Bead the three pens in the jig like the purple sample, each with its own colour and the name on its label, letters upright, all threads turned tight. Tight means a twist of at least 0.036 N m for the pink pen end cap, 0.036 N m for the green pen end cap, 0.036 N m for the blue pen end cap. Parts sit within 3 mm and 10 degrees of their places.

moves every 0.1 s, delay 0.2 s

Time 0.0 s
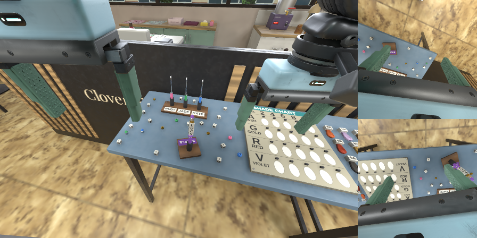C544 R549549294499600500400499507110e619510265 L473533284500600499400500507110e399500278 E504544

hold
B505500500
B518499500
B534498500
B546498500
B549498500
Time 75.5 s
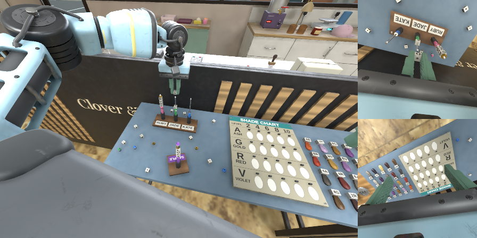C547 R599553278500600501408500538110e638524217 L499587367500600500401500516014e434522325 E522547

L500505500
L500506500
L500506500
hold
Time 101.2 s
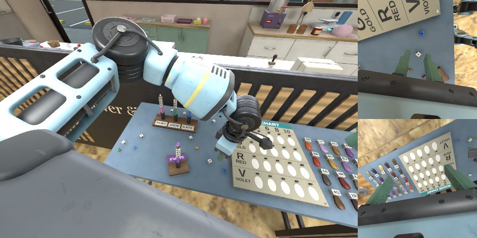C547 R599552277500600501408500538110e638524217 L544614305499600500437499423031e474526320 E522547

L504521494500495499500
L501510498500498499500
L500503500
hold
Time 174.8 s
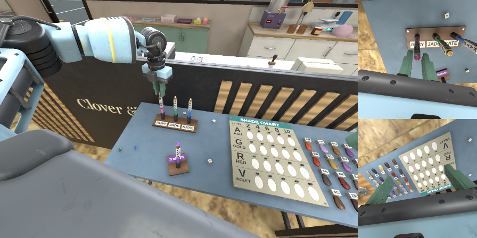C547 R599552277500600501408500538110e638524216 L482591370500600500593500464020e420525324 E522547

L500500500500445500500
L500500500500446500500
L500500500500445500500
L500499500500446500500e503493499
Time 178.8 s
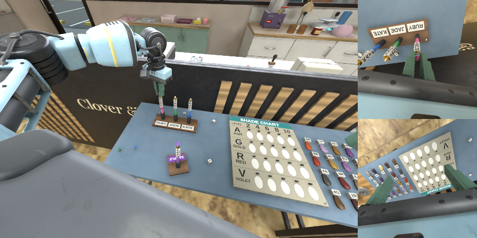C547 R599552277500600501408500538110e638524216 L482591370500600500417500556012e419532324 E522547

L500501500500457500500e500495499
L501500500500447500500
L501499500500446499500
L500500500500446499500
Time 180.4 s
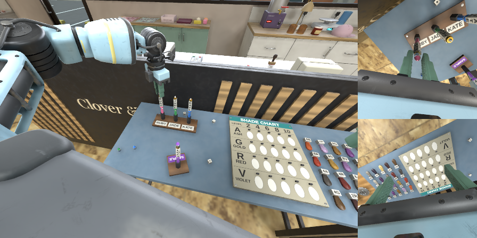C547 R599552277500600501408500538110e638524216 L482591370500600500575500434020e420526324 E522547

L500500500500532500500e500500500
L500500500500551500500
L500500500500554500500
L500500500500554500497
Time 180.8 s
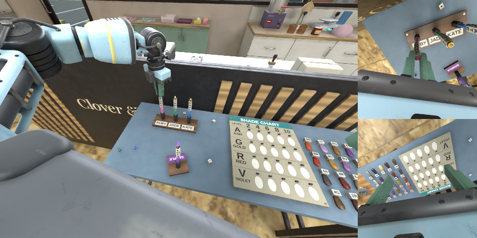C547 R599552277500600501408500538110e638524216 L482591370500600500564500423012e420526324 E522547

L500500500500554500500
L500501500500554500500e500501500
L500501500500554500500
L500501500500554500500
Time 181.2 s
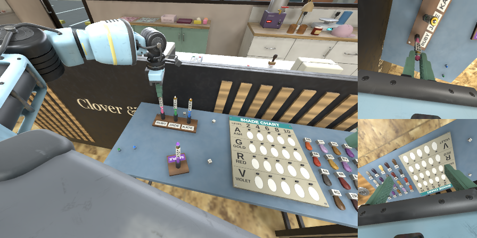C547 R599552277500600501408500538110e638524216 L482591370500600500488500401012e420529324 E522547

L500501500500554500500
L500501500501553500500
L499501500500554500500e499501500
L499501500500554500500
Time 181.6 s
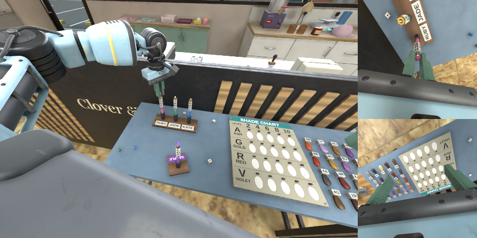C547 R599552277500600501408500538110e638524216 L482591370500600500419500441012e420530324 E522547

L500501500500551500500
L500501500500541500500
L500501500500527500500
L499501500500514500500
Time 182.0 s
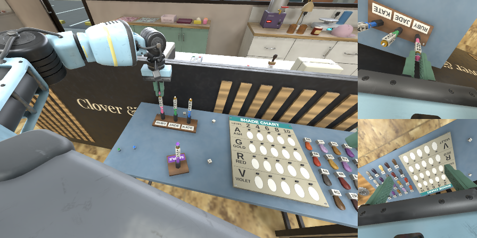C547 R599552277500600501408500538110e638524216 L482591370500600500402500521012e419531324 E522547

hold
hold
L500501500500513501500
L500501500500523501500
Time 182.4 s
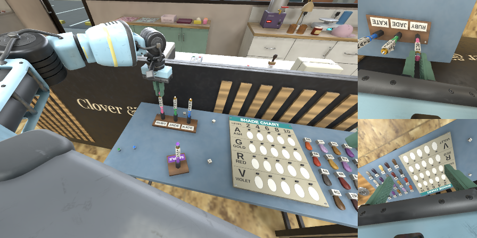C547 R599552277500600501408500538110e638524216 L482591370500600500406500533012e419532324 E522547

L499501500500517500500
hold
hold
L500501500500500500519
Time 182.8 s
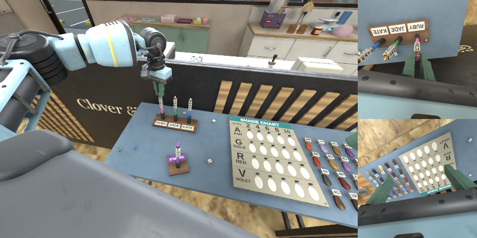C547 R599552277500600501408500538110e638524216 L482591370500600500415500553012e419532324 E522547

hold
L500500500
hold
hold
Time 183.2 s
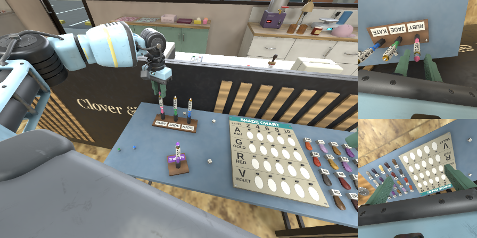C547 R599552277500600501408500538110e638524216 L482592370500600500415500553031e419532324 E522547

hold
L499487499500499500500
L496475496500497500500e495486496
L485476485500491500500e481484491
L474487473500484500500e466491486
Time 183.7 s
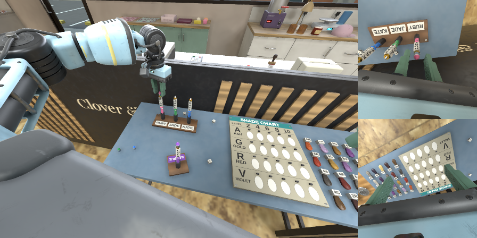C547 R599552277500600501408500538110e638524216 L481588370500600500415500552031e419532324 E522547

L468502467500481500500e460502484
L467513466500481500500
L467521467499481500500
L468525468499481500500
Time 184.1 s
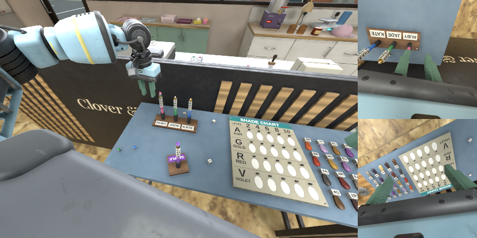C547 R599552277500600501408500538110e638524216 L468586356500600501404500527031e401529317 E522547

L470527469499482500500
L471529470499482500500
L472530471500481500500
L472532471500481500500
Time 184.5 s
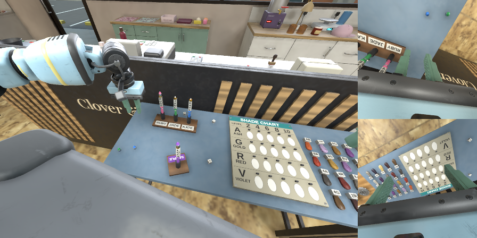C547 R599552277500600501408500538110e638524216 L456595344500600500400500503031e389534309 E522547

L473533472499481500500
L474534474499481500500
L477536476500482500500
L481535479500484500500
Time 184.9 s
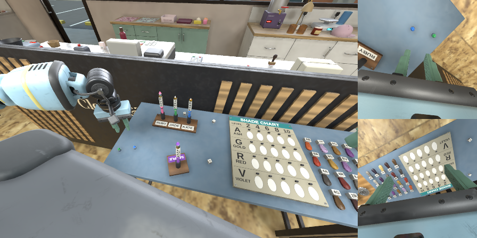C547 R599552277500600501408500538110e638524216 L444610331500600499404500474031e377541298 E522547

L487529485500489500500
L493522492500494500500
L497512497
hold
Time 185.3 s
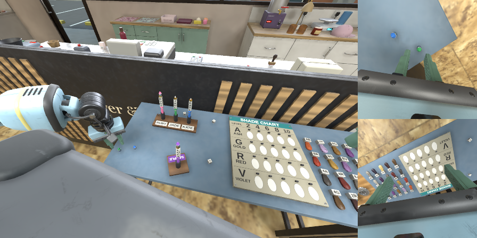C547 R599552277500600501408500538110e638524216 L437625323500600500411500454031e371546289 E522547

hold
hold
L500508500
L500517500
L500518500
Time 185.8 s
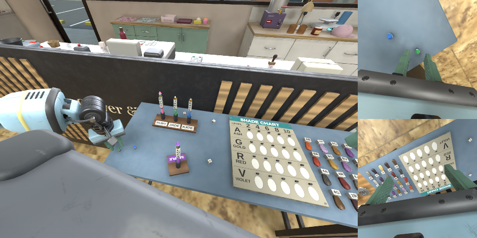C547 R599552277500600501408500538110e638524216 L436626323500600500412500453031e371546289 E522547

L500514500500500500479
L500507500
L500501500
hold
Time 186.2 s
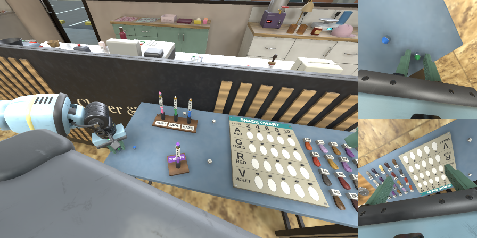C547 R599552277500600501408500538110e638524216 L436632323500600499411500453021e372547291 E522547

hold
L500500500500500500497
hold
L501498501500499500500
L505487504500498500500e501494503
L510474508500495500500
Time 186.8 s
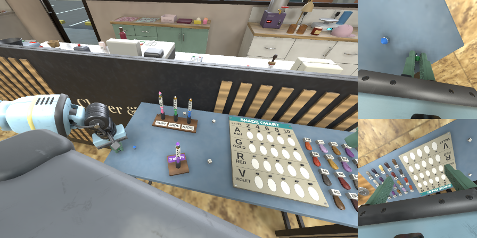C547 R599552277500600501408500538110e638524216 L436632323500600499412500453012e372547291 E522547

L519466514500489500500
L527465519500484500500
L533465523500482500500
L534467523500482500500
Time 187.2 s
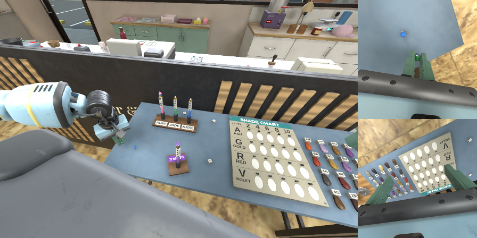C547 R599552277500600501408500538110e638524217 L443621328500600500418500443012e374545294 E522547

L535468524500481500500e529484528
L535469524500481500500e532482527
L535471524500482500500
L537472526500482500500
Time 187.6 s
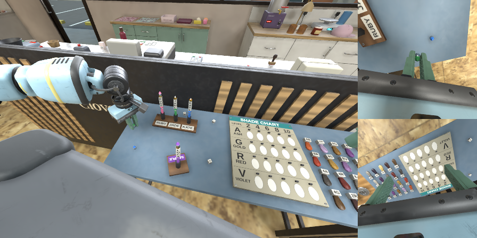C547 R599552277500600501408500538110e638524216 L459604339500600500441500420012e389537309 E522547

L538473527500481500500
L538476526500481500500
L539478527500482500500
L540480528501482500500e545486515
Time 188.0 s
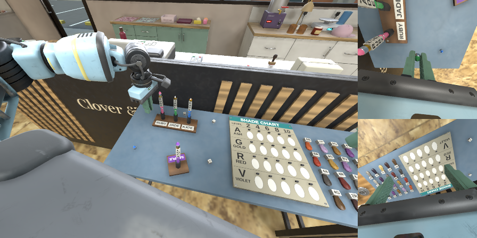C547 R599552277500600501408500538110e638524216 L476593351500600499466499406012e406531319 E522547

L538486527501483500500
L536490525501485499500
L527497519500490499500
L518500513500495500500
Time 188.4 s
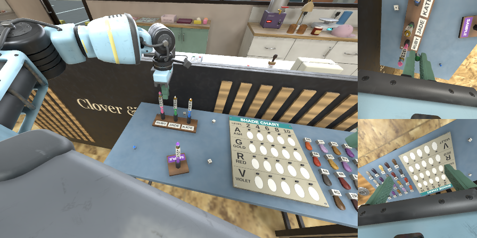C547 R599552277500600501408500538110e638524216 L493586363500600500491500400012e425527325 E522547

L509502507501498500500
L503501502
hold
hold
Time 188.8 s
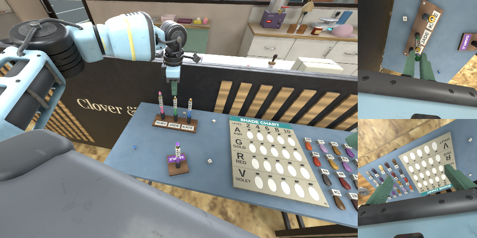C547 R599552277500600501408500538110e638524216 L498586367500600500497500400012e432527326 E522547

hold
L500502500
L501504500
L502506500
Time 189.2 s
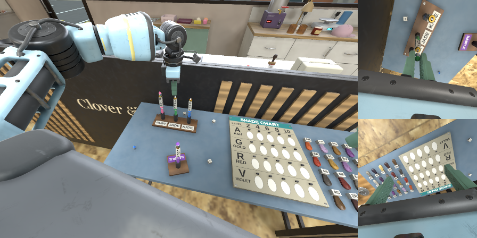C547 R599552277500600501408500538110e638524216 L498586366500600500496500400012e432527326 E522547

L502506500
L501505500
L500505500
L500506500
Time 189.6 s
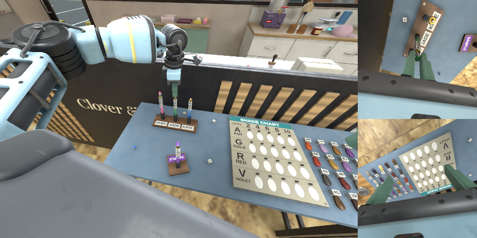C547 R599552277500600501408500538110e638524216 L499588366500600500496500400012e432528326 E522547

L500506500
L500505500
L500500500
hold
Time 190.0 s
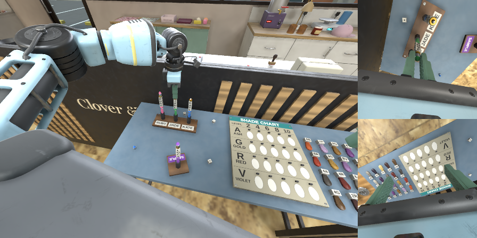C547 R599552277500600501408500538110e638524216 L499591366500600500496500400012e432530327 E522547

hold
hold
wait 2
L500500500500520500500
L499501500500541500500
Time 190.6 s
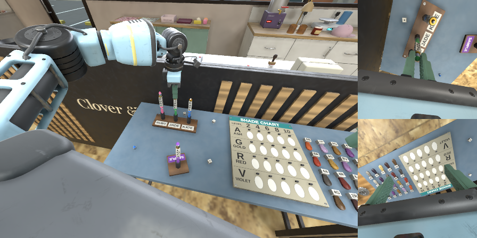C547 R599552277500600501408500538110e638524216 L499591366500600500496500400012e432530327 E522547

L499501499500548500500
L500501499500548500500
L500502500500548501500
L499502499500548501500e500501500
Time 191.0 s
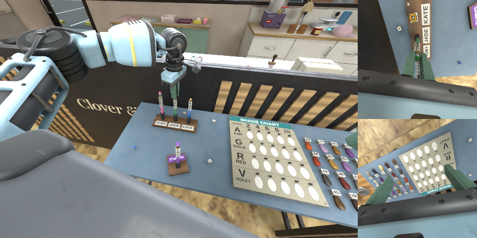C547 R599552277500600501408500538110e638524216 L499591366500600500435500424012e432532327 E522547

L499502499500549500500
L499502500500549500500
L499502500500548501500
L499502500500548501500
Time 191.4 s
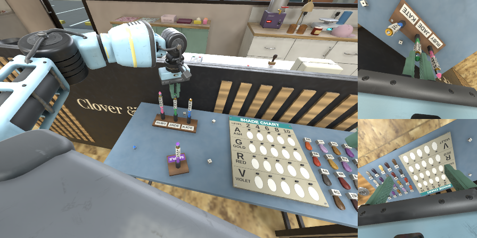C547 R599552277500600501408500538110e638524216 L499591366500600500402500479012e432532327 E522547

L498502500500549500500
L498502500500545500500e499500500
L499502500500527501500
L499502500500510501500
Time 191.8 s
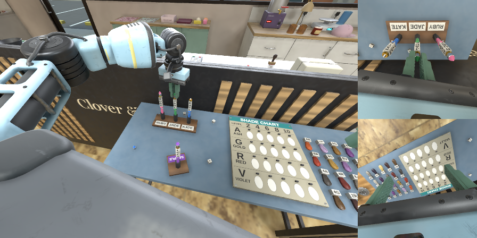C547 R599552277500600501408500538110e638524216 L498591366501600500413501550012e431534327 E522547

hold
hold
L500500500500500500500
hold
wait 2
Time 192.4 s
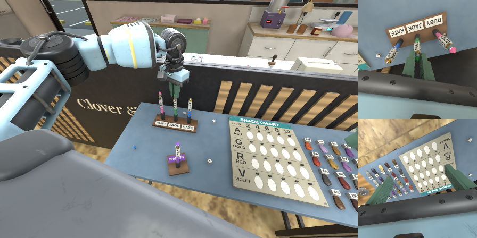C547 R599552277500600501408500538110e638524216 L499591366500600500423500564012e431534327 E522547

L499501500500477500508
L498501500500455500500
L499501500499447500500
L500500500499446500500
L501500500500445500500e502496500
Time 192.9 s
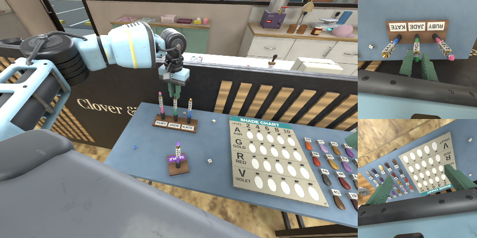C547 R599552277500600501408500538110e638524216 L498591366500600500406500535020e431533327 E522547

L501500500500446500500
L500500500500446500500
L500500500500446500500e500495499
L500500500500446500500
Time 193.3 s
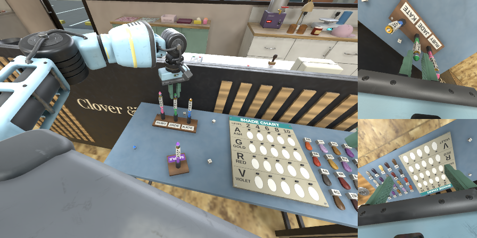C547 R599552277500600501408500538110e638524216 L498591366500600500411500455020e432532327 E522547

L500500500500445500500
L500500500500445500500
L500500500500445500500e500495499
L500500500500446500500
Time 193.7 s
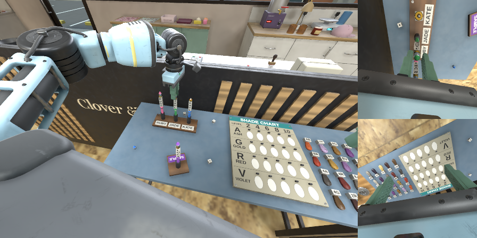C547 R599552277500600501408500538110e638524216 L498591366500600500473500404020e432531327 E522547

L500499500500446500500
L500500500500446500500
L500500500500446500500e501494499
L500500500500445500500
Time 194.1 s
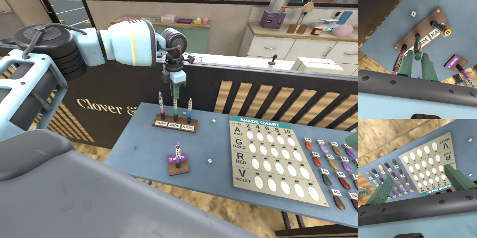C547 R599552277500600501408500538110e638524216 L498591366500600500553500415020e432529327 E522547

L501500500500445500500
L500500500500445500500
L500500500500446500500
L500500500500446500500e503493499
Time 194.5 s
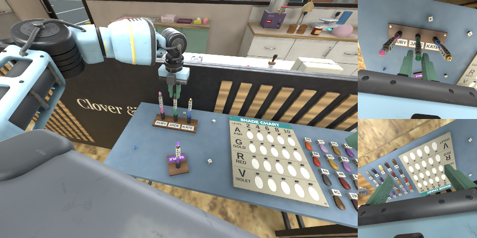C547 R599552277500600501408500538110e638524216 L498591366500600500600500493020e433527326 E522547

L501500500500446500500
L501499500500446500500
L500501500500446500500
L500499500500445500500
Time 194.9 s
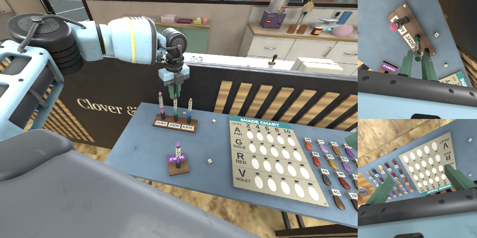C547 R599552278500600501408500538110e638524217 L499591366500600500573500568020e434525326 E522547

L500500500500450500490e502492498
L500500500500487500500
L500500500500530500500
L500500500500550500500
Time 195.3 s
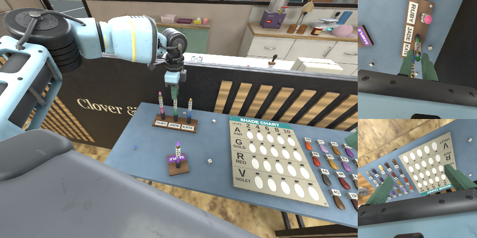C547 R599552277500600501408500538110e638524216 L498591366500600500510500600013e434522325 E522547

L500500500500555500500
L500500499500555500497
L500500499500555500500
L500500499500554500500e498503500
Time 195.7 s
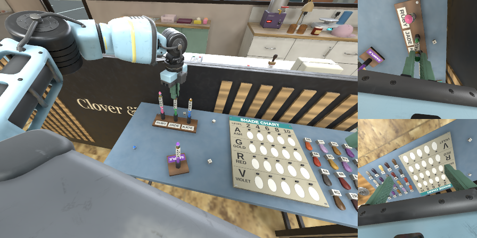C547 R599552277500600501408500538110e638524216 L499591366500600500574500567012e433525326 E522547

L500501499500554500500
L499501499500555500500
L499501499500555500500
L499501499500555501500
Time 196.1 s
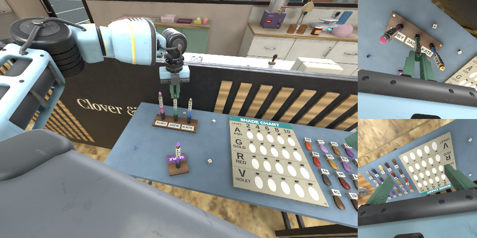C547 R599552278500600501408500538110e638524216 L499591367500600500600500491012e433528326 E522547

L499501499500555501500e500501500
L499501499500555500500
L499501499500554500500
L499501500500554501500
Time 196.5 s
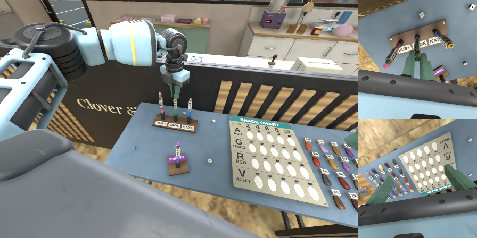C547 R599553277500600501408500538110e638524216 L499591366500600500568500426012e432529326 E522547

L499501500500554501500
L498501500500555500500
L498501500500555500500
L499501500500554501500e501501500
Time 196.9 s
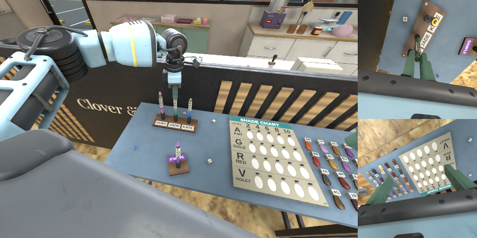C547 R599553278500600501408500538110e638524216 L499591367500600500491500400012e432531327 E522547

L499501500500554501500
L499501500500554501500
L499501500500554500500
L499501500500555500500
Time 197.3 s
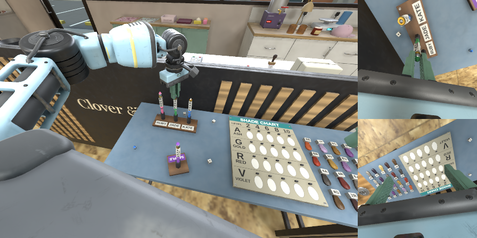C547 R599553278500600501408500538110e638524217 L499591367500600500420500440012e432532327 E522547

L499501500500555501500e500500500
L499501500500554501500
L499501501500552500500
L499501501500534500500
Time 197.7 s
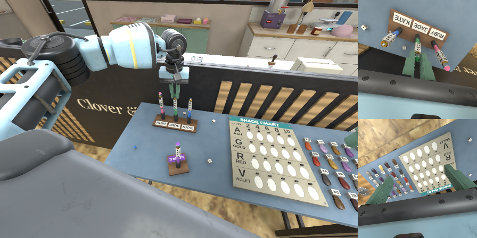C547 R599553278500600501408500538110e638524217 L499591366500600500402500518012e432533327 E522547

L500500500500512501500
L500500500500502501500
L500500500500500500500
L499500500500497500508
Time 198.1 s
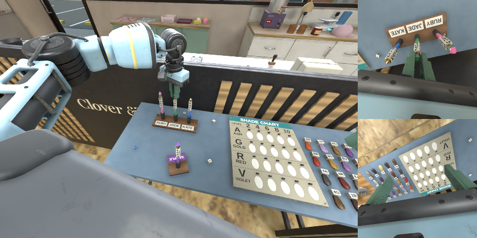C547 R599552277500600501408500538110e638524216 L499591366500600500423500564012e432534327 E522547

L499500500500479500500
L500500500500458500500
L501500500500447500500e502496500
L501500500500446500500
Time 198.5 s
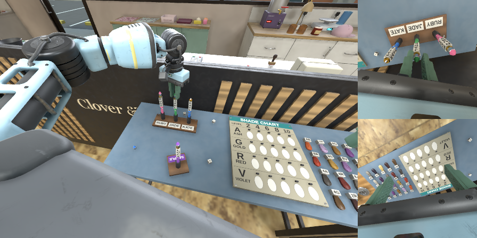C547 R599552277500600501408500538110e638524216 L498591366500600500415500553020e431534327 E522547

L500500500500446500500
L500500500500446500500
L500500500500446500500e500495499
L500500500500445500500
